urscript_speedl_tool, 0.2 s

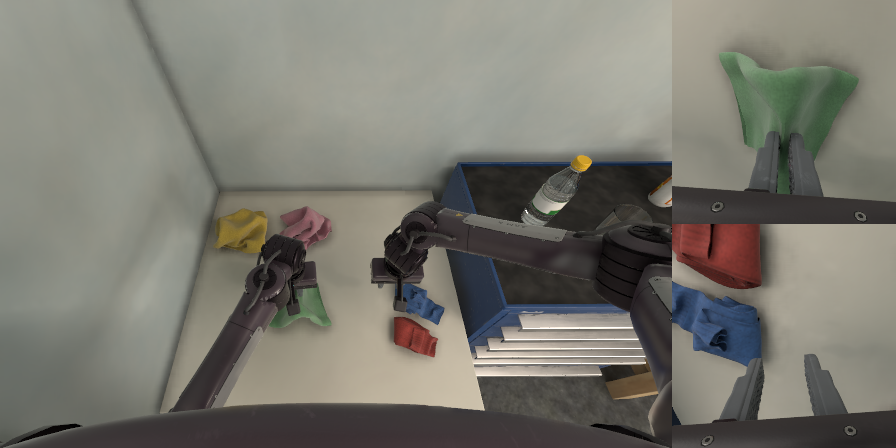R 135 732 337, 0 99 14, -100 0 0, 35. L -100 733 315, 0 100 6, -100 0 -10, 8. Base. Head 0 54. Camera 1644, 0 82 58, 100 0 0

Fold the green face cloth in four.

speedl(in_tool([0.000, 0.000, 0.000, 0.00, 0.00, 0.00]), a=5) # right
rq_move(174) # right
speedl(in_tool([-0.012, 0.023, -0.093, 0.02, -0.08, -0.27]), a=5) # left
rq_move(241) # left
set_base([0.000, 0.000, 0.00])
set_head([0.00, 0.00])
